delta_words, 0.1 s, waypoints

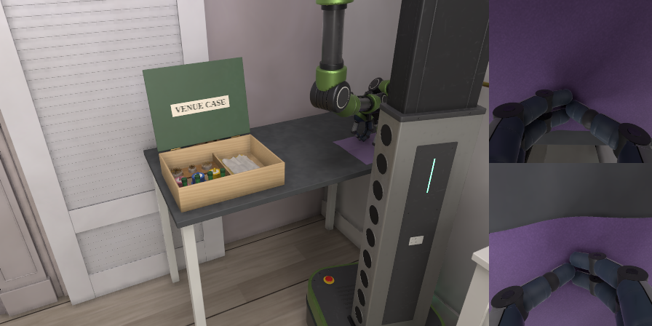R 509 701 1542, 0 100 0, 94 0 34, 0, tips 0 -4 140, 12 8 144, -12 8 144. L 564 699 1392, 0 100 0, 94 0 34, 0, tips 0 4 139, 12 -7 143, -12 -7 143. Base. Camera 715, -2 46 89, 100 4 0

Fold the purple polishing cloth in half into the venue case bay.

R up 1 open 12t500489505i500507503m500507503 L right 0 open 12t500511506i500493503m500493503 B500500500
